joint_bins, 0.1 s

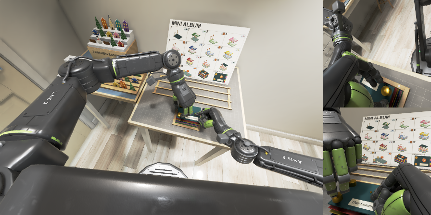R joints 28 70 -77 136 -40 -43 138, 378 -135 63, 38 65 -66, 91 -17 37, 0, tips 21 44 80, 17 51 125, 6 44 74, -10 40 66, -22 39 60. L joints 80 14 -87 84 115 -76 -73, 381 -54 91, 0 0 -100, 74 67 0, 31, tips 15 -24 124, 23 -69 125, 6 -70 125, -10 -40 66, -22 -39 59. Torso joints 392. Base. Head 5 57. Camera 91 4 548, 55 5 -83, 9 -100 0

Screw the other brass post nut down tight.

128 128 128 128 128 128 128 0 128 128 128 128 129 129 128 128 128 128 128 128 128 128 128 130 133 125 135 126 139 142 82 128 128 128 128 128 128 128 128 128 128 128 128 128 128 128 128 128 128 128 128 128
